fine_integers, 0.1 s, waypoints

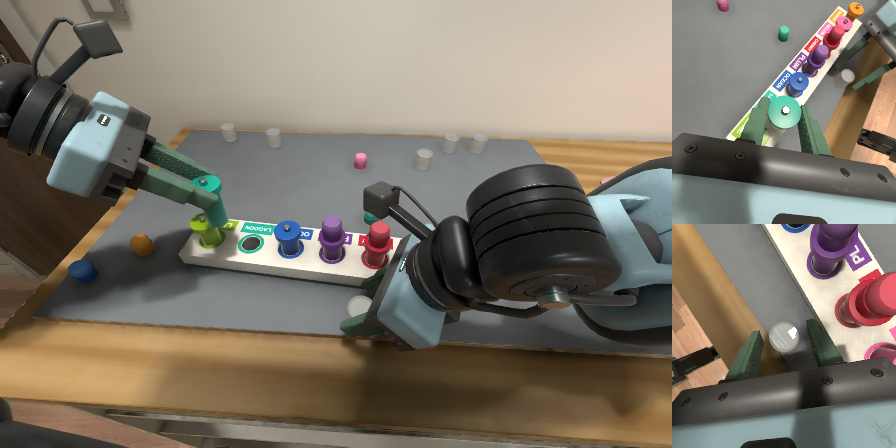R 389 11 52, 13 49 -86, 96 -29 -2, 54. L 450 215 158, 33 -62 -71, -88 -47 0, 35. Base. Head 10 46. Camera 219 14 369, 68 12 -72, 17 -98 0
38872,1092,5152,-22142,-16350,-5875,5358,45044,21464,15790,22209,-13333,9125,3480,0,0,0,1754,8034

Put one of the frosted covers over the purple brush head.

38872,1092,3752,-22142,-16348,-5882,5358,45973,19090,15290,22200,-13320,9166,5,-65,-13,0,1748,8009
